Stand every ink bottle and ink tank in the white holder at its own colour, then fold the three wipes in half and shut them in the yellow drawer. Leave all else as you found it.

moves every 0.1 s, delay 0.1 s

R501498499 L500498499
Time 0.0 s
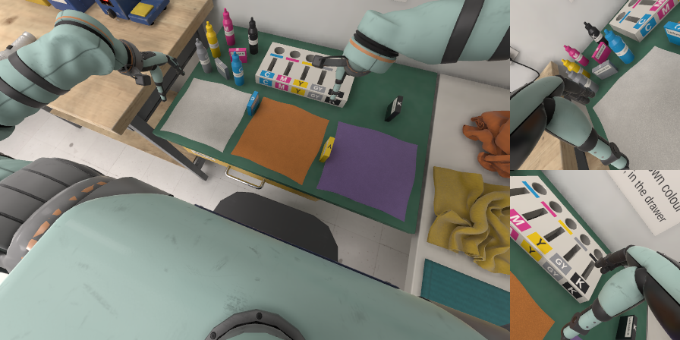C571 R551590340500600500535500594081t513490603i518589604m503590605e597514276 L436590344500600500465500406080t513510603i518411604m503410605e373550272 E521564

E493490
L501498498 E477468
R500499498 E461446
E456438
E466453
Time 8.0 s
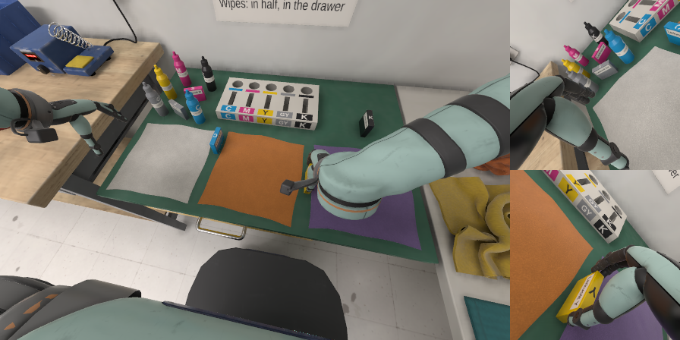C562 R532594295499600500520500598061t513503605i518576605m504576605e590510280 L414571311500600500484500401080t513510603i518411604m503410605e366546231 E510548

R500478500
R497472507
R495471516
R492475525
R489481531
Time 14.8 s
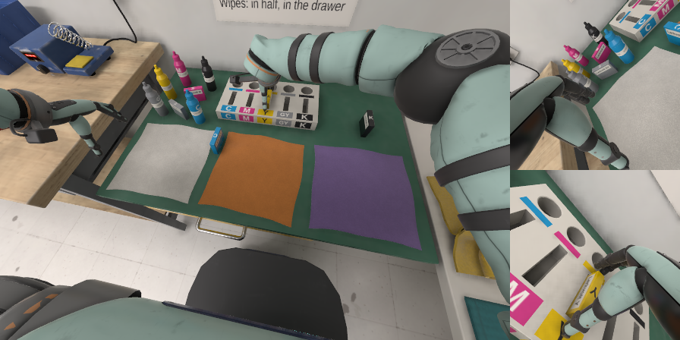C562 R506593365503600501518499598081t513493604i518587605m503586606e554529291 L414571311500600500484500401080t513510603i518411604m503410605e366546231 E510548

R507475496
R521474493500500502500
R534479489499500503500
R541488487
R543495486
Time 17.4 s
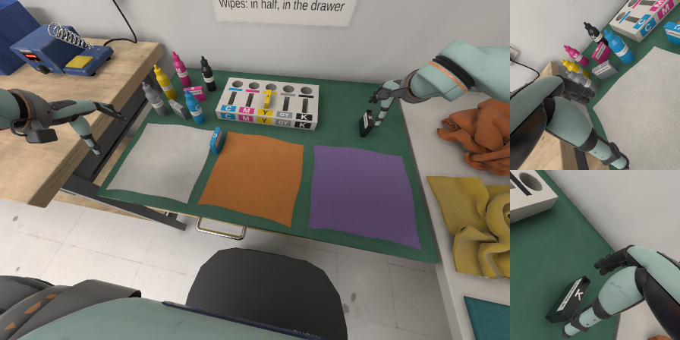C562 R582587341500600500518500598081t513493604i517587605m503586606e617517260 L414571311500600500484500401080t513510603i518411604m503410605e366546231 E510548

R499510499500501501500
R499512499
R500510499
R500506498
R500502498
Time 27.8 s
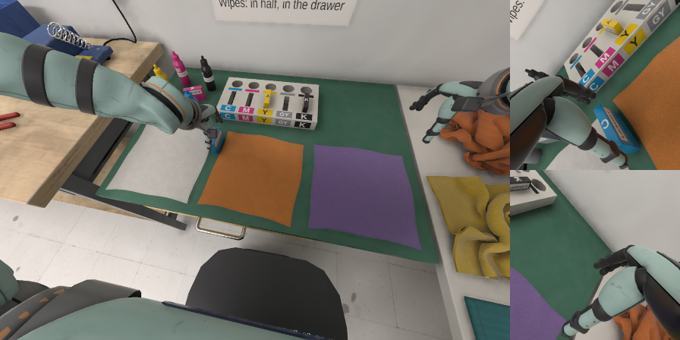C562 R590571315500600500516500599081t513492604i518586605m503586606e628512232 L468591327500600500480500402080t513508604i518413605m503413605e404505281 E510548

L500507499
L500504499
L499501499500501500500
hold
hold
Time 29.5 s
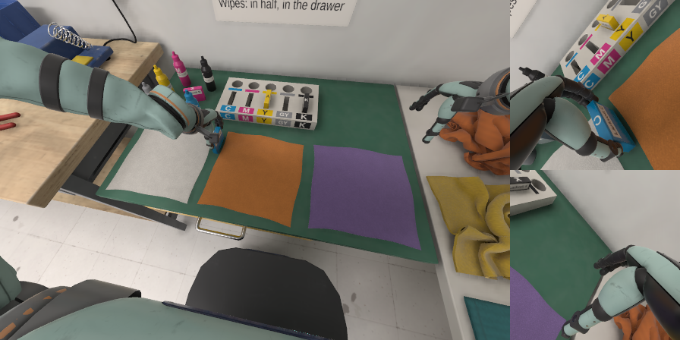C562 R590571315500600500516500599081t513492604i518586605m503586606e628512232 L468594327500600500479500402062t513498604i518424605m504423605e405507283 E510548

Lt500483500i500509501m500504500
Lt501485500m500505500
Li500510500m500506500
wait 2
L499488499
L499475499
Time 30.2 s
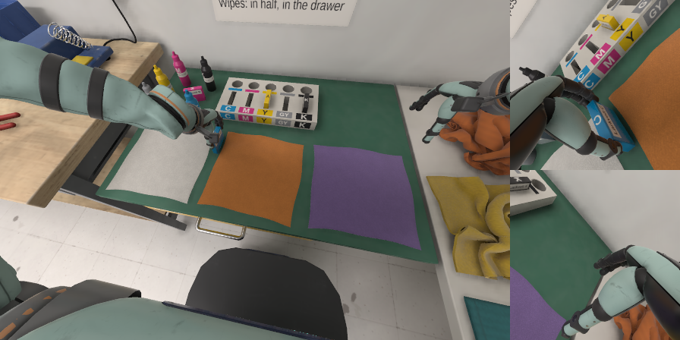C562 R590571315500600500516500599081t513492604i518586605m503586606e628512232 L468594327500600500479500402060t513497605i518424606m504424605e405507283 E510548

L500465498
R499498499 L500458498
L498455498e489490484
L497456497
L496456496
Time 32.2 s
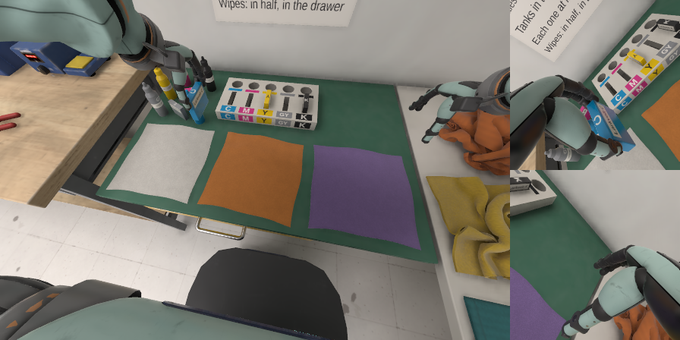C562 R589571316500600500516500599081t513492604i518586605m503586606e628512232 L465556325500600500479500402060t513497605i518424605m504424605e396497267 E510548

L465498495500499499500
L458498495500499500500
L456499495
L457499494
L457499494500499501500
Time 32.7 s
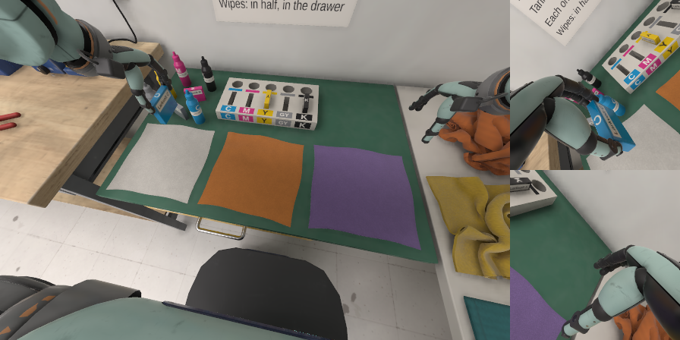C562 R589571316500600500516500599081t513492604i518586605m503586606e628512232 L445556323501600500480500402060t513497605i518424605m504424605e381509257 E510548

L458498494
L468498496
L479498497499499500500e494511490
L489498498e498502494
L497499498500500501500
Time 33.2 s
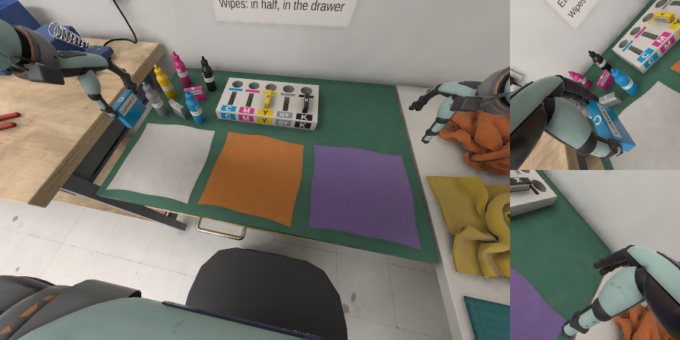C562 R590571316500600500516500599081t513492604i518586605m503586605e628512232 L428556321501600499481500402060t513497605i518424605m504424605e371524247 E510548

hold
L501498499
hold
L500498499e500502503
Le499507505
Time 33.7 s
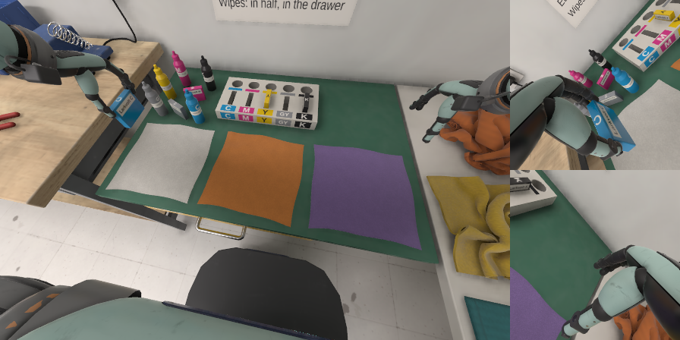C562 R589570315500600500516500599081t513492604i518586605m503586606e628512232 L428556321500600500481500402060t513497605i518424605m504424605e370524246 E510548

Le499509506
Le499510506
Le499513507
Le500515509
Le500514508
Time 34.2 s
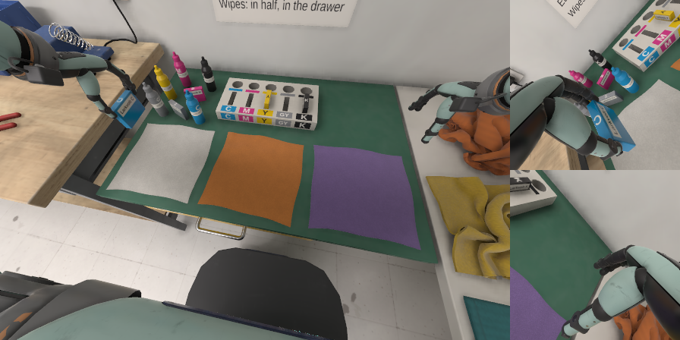C562 R589571316500600500516500599081t513492604i518586605m503586606e628512232 L428556321500600500481500402060t513497605i518424605m504424605e370531249 E510548

hold
hold
hold
Le501501503
Le501508506
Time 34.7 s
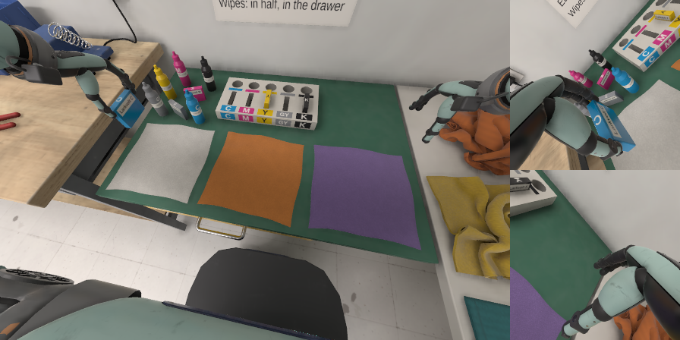C562 R589571316500600500516500599081t513492604i518586605m503586605e628512232 L427556321500600500481500402060t513497605i518424605m504424605e369535251 E510548

Le501511507
hold
hold
hold
L507504497
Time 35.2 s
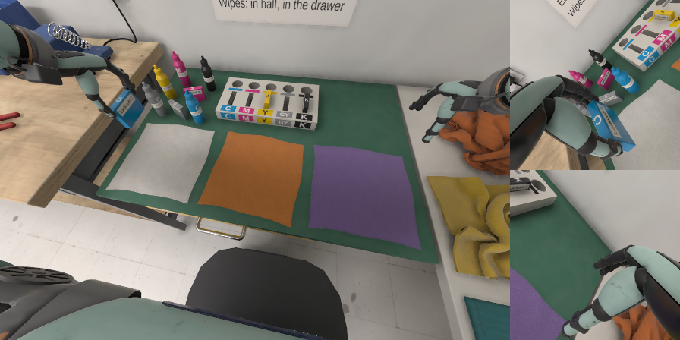C562 R589571316500600500516500599081t513492604i518586605m503586606e628512232 L428556321500600500481500402060t513497605i518424605m504424605e370538253 E510548

L515512497e503493506
L523517499e504486509
L528519500e507476512
L529519500e510482519
L530517501e511508531
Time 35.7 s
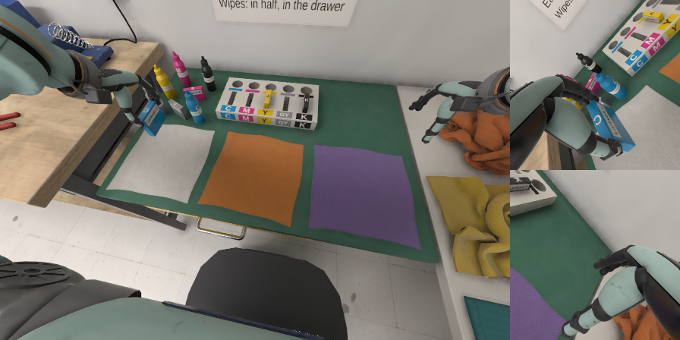C562 R589571316500600500516500599081t513492604i518586605m503586605e628512232 L438565321499600499481499402060t513497605i518424605m504424605e372532256 E510548

L532515503e515531541
L533513505
L534511507
L534510508
L532509512
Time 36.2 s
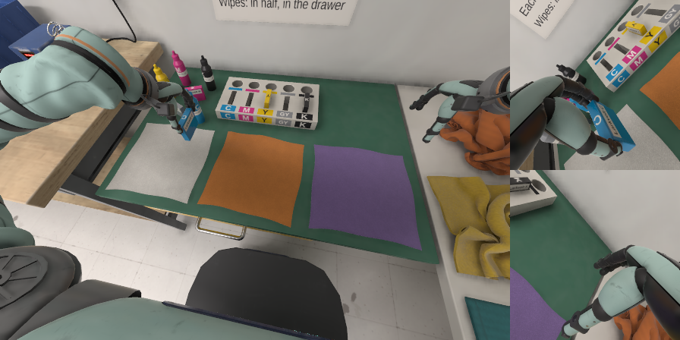C562 R589570315501600500516500599081t513492604i518586605m503586606e628512232 L455572323500600499481499402060t513497605i518424605m504424605e381542276 E510548

L529508516
L523506523
L516503530
L512501533
L510500534e522514513
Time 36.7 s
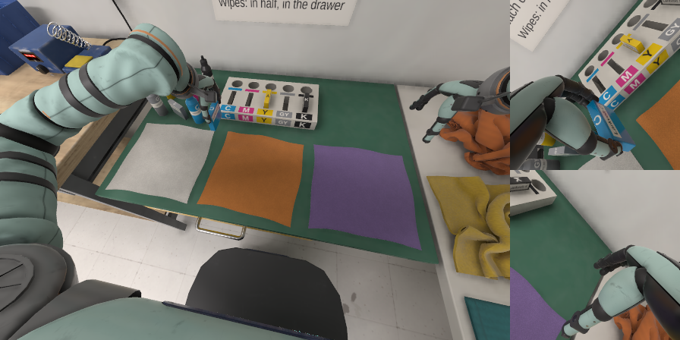C562 R589571315500600500516500599081t513492604i518586605m503586606e628512232 L469577337499600499481499402060t513497605i518424605m504424605e395551291 E510548

L509500534t500485499i498509500m501505499
L508500534
L507501535
L506502535
L505504535
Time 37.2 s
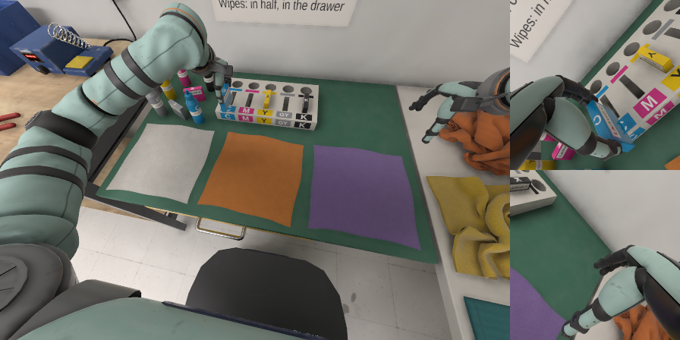C562 R589571315500600500516500599081t513492604i518586605m503586606e628512232 L475579357499600499481499402060t513497604i517424605m504424605e407556299 E510548

L503507533
L501508524
L500507514
L498503506
L498500501
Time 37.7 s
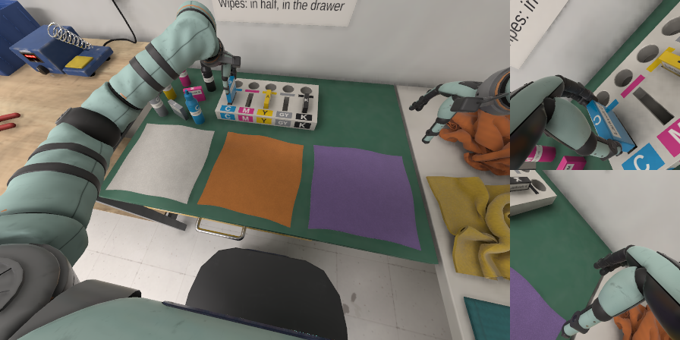C562 R589571315500600500516500599081t513492604i518586605m503586606e628512232 L477583370500600499481499402060t513497604i517424605m504424605e416559302 E510548

hold
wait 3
L499498499
L499497499
hold
hold
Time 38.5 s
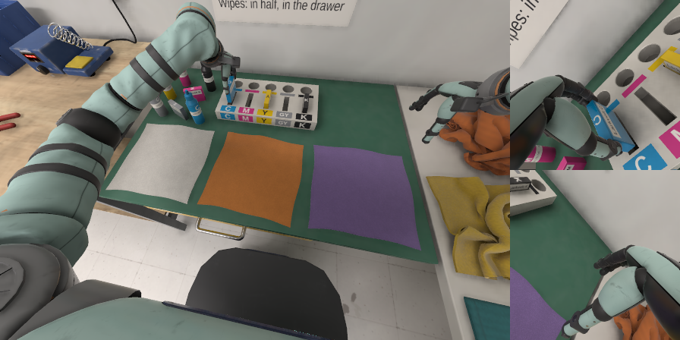C562 R589571315500600500516500599081t513492604i518586605m503586606e628512232 L477583370500600500481500402060t513497604i517424605m504424605e416559302 E510548

hold
L499500499
L498502499501501500500t500485500i501509500m500505500
L498503498
L499503498501501500500
L499503499
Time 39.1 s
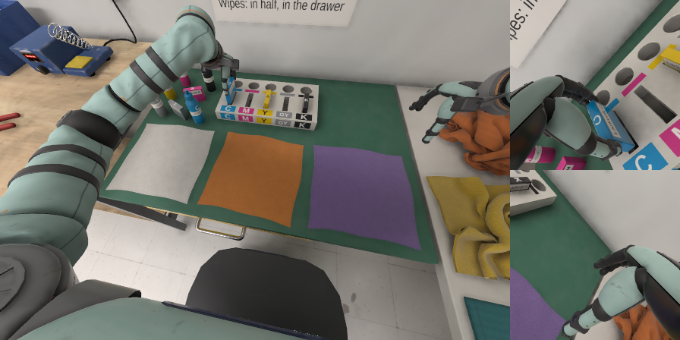C562 R589571315500600500516500599081t513492604i518586605m503586605e628512232 L476584370500600501480501402060t513497604i518424605m504423605e415560302 E510548

L499504499
L500504499
L500504499
L499503499
L499503499
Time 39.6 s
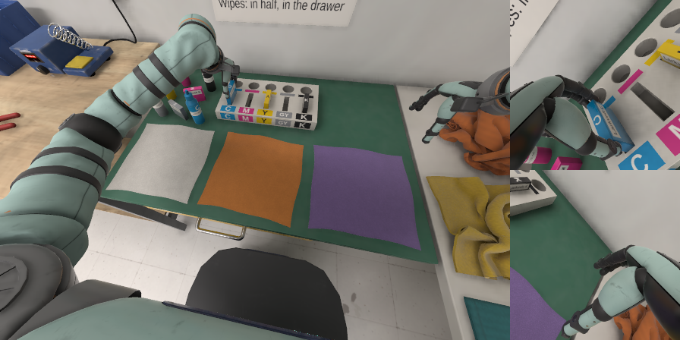C562 R589571315500600500516500599081t513492604i518586605m503586606e628512232 L476587370500600501480501402060t512497605i518424605m504423605e415561301 E510548

L499504498
L499504498
L500503499
L500503499
L499504499t502485500
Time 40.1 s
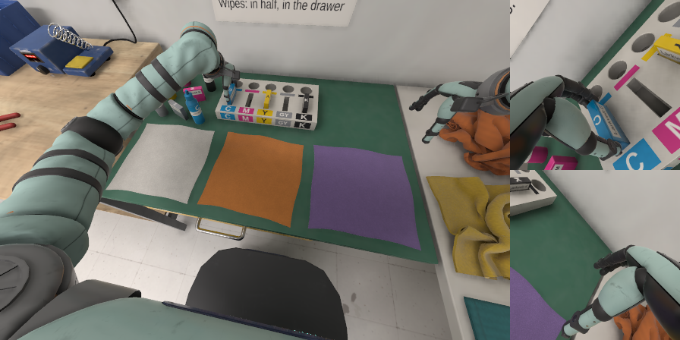C562 R589571315500600500516500599081t513492604i518586605m503586606e628512232 L476590370500600501480501402060t512497605i518424605m504423605e415563301 E510548

L499504499
L499503499
L499502499
hold
hold
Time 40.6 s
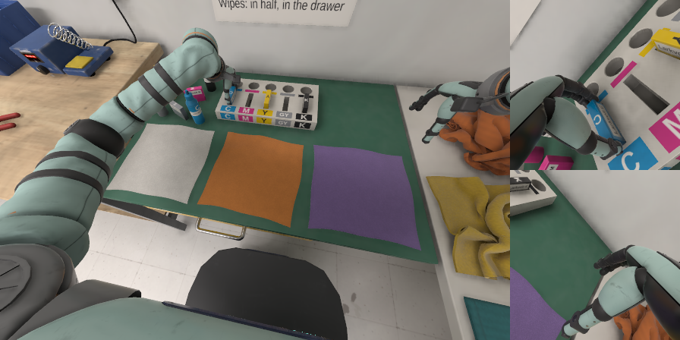C562 R589571315500600500516500599081t513492604i518586605m503586605e628512232 L476592371500600501480501402060t513496605i518424605m504423605e415564300 E510548

L500500499t500492500i499505500m500503500
Lt500499500i500501500m500501500
Lt500501500i500499500m500499500
Lt500501500i500498500m500498500
Lt500502500i500498500m500497500
Lt500502500i500497500m500497500
Lt500506500i500495500m500495500
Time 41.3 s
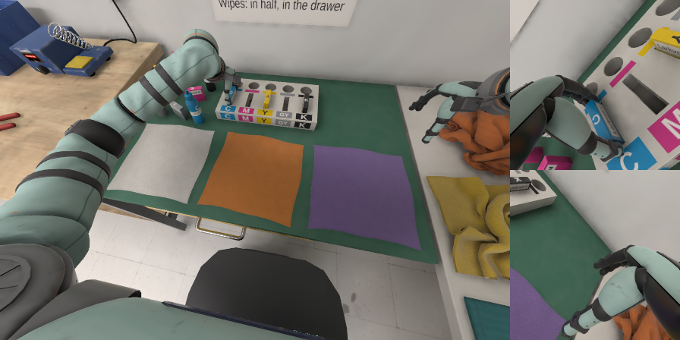C562 R589571315500600500516500599081t513492604i518586605m503586606e628512232 L476593370500600501480501402065t513499604i518421605m504421605e415564300 E510548

hold
hold
hold
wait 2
L499494499
L499485499
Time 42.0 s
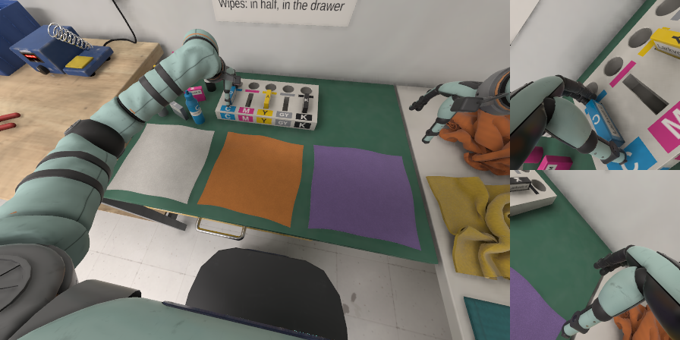C562 R589571315500600500516500599081t513492604i518586605m503586606e628512232 L476593370500600501480501402075t513505604i518417605m504417605e415564300 E510548

L498476500500499499500
L496469502500496498500
L493468506499493496500
L488472510499490493500
L485478513499488491500
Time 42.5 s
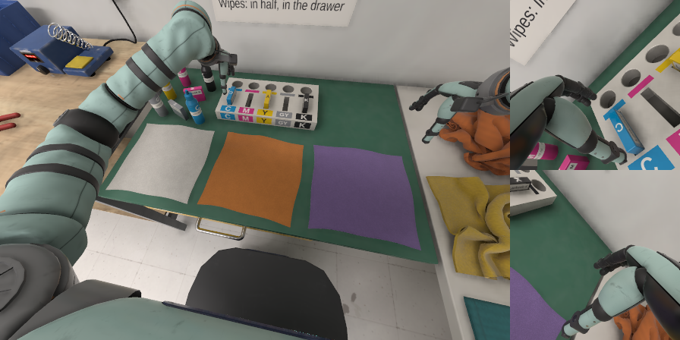C562 R589571315500600500516500599081t513492604i518586605m503586606e628512232 L475580372503600501486501401075t513505604i518417605m504417605e415558302 E510548

L484482514499487491500
L484486514500487491500
L484490515500487491500
L483493515501487491500
L483495515502487491500
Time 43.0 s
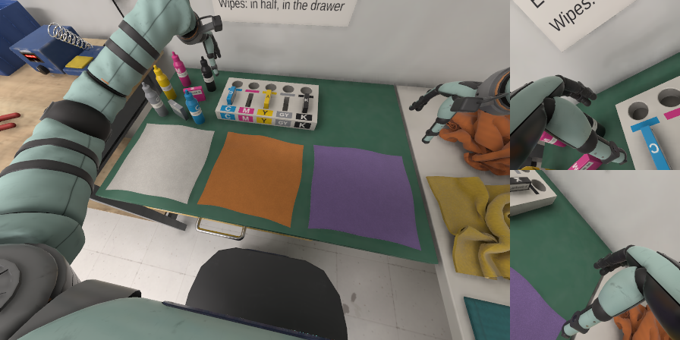C562 R589571315500600500516500599081t513492604i518586605m503586606e628512232 L467572380520598502510500400075t513505604i518417605m504417605e414554303 E510548

L483497515503487491500
L483497516503487490500
L482499517503488491500
L481503518503491493500
L483511515502494496500
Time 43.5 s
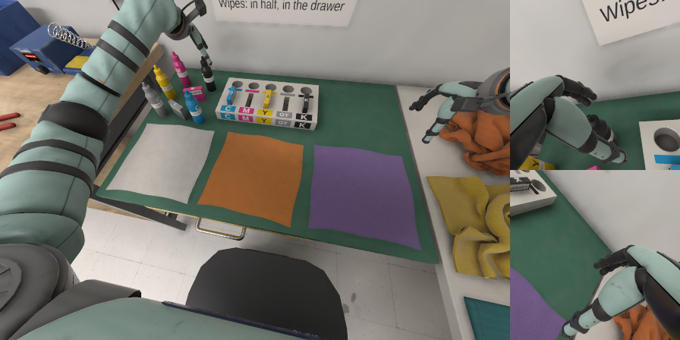C562 R589571315500600500516500599081t513492604i518586605m503586606e628512232 L458571390536592513534500406075t513505604i518417605m504417605e413555302 E510548

L489523509501497498500
L495527503
L499521500
L500512498
L500504498
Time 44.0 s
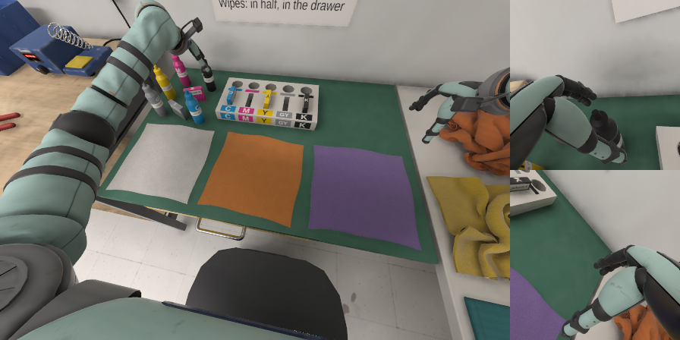C562 R589571315500600500516500599081t513492604i518586605m503586606e628512232 L453582395539591516539500408075t513505604i518417605m504417605e413560300 E510548

hold
hold
L499501499
L499504498
L499507498
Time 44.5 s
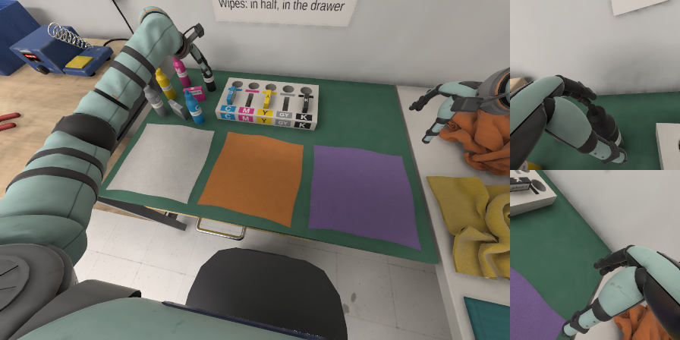C562 R589571315500600500516500599081t513492604i518586605m503586606e628512232 L453584395539591517539500408075t513505604i518417605m504417605e413561300 E510548

L499508498
L499506498500499500500
L499503498
hold
L500499499
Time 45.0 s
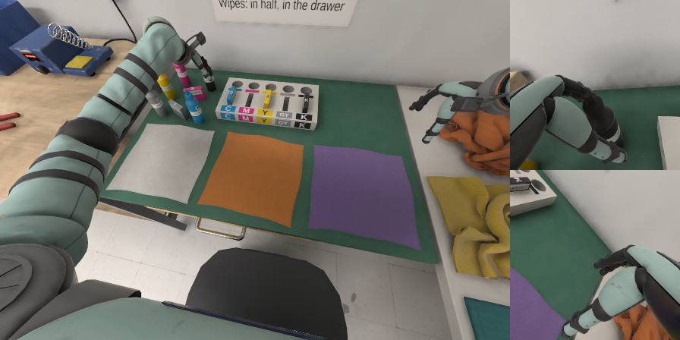C562 R589571315500600500516500599081t513492604i518586605m503586606e628512232 L452588395539591517540500408075t513505604i518417605m504417605e412563299 E510548

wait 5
L500498498
hold
hold
Lt500497500i500504500m500503500
Lt500495500i500506500m500505500
Li500506500
Lt499495500i500506500m500505500
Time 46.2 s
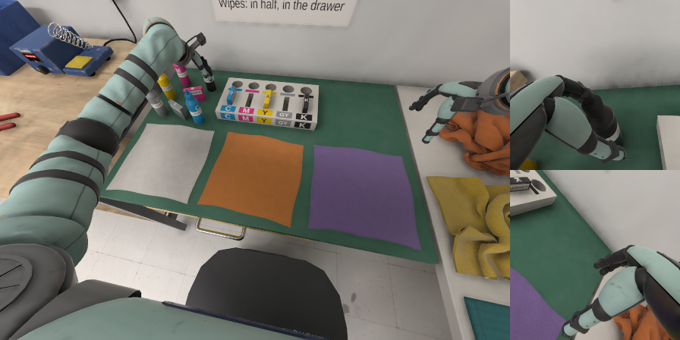C562 R589571315500600500516500599081t513492604i518586605m503586606e628512232 L453588395539591517540500408068t513501605i518421605m504420605e412563299 E510548

Lt499495500i500506500m500505500
Lt499495500i500506500m500505500
Lt500495500i500506500m500505500
Lt500496500i500506500m500505500
Lt500496500i500505500m500505500
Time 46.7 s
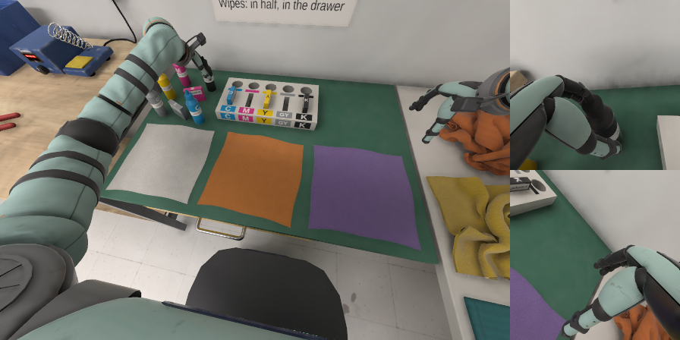C562 R589571315500600500516500599081t513492604i518586605m503586606e628512232 L453588395539591517540500408054t513495605i518430605m504427605e412563299 E510548

Lt500496500i500505500m500505500
Lt500496500i500505500m500505500
Lt500496500i500505500m500505500
Lt500496500i500505500m499505500
Lt500496500i500505500m499505500
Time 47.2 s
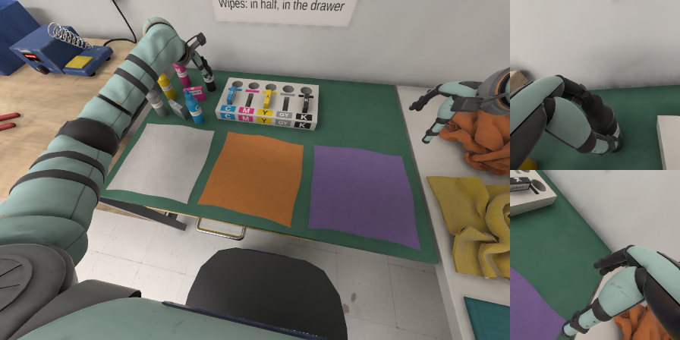C562 R589571315500600500516500599081t513492604i518586605m503586606e628512232 L453588395539591517540500408041t513489605i518437605m504434605e412563299 E510548

Lt500496500i500505500m500505500
Lt500496500i500505500m500505500
Lt500495500i500502500m500505500
Lt501500500i500499500m500505500
Lt500501500m500505500
